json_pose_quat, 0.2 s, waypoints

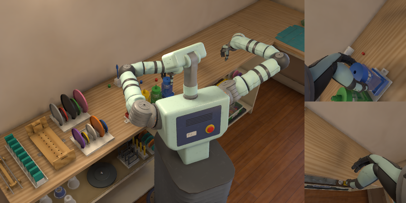R 484 -459 202, 1 0 -100, 99 -13 1, 30, tips 13 18 104, 20 61 105, 6 61 105. L 479 -71 132, 0 0 -100, -97 -24 0, 59, tips 13 -3 105, 20 -74 105, 5 -74 106. Base. Camera -902 561 1361, 68 -26 -68, -36 -93 0
{"right": {"position": [0.484, -0.459, 0.202], "rotation": [0.002, 0.752, 0.659, 0.002], "gripper": 0.030, "thumb": [0.013, 0.018, 0.104], "index": [0.020, 0.061, 0.105], "middle": [0.006, 0.061, 0.105]}, "left": {"position": [0.479, -0.071, 0.132], "rotation": [0.001, -0.788, 0.615, 0.000], "gripper": 0.059, "thumb": [0.013, -0.003, 0.105], "index": [0.020, -0.074, 0.105], "middle": [0.005, -0.074, 0.106]}, "base": [0.000, 0.000, 0.000]}

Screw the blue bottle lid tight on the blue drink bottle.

{"right": {"middle": [0.006, 0.062, 0.105]}, "left": {"position": [0.479, -0.070, 0.133], "rotation": [0.000, -0.816, 0.578, 0.001], "gripper": 0.051, "thumb": [0.013, -0.007, 0.105], "index": [0.020, -0.069, 0.105], "middle": [0.005, -0.069, 0.106]}}
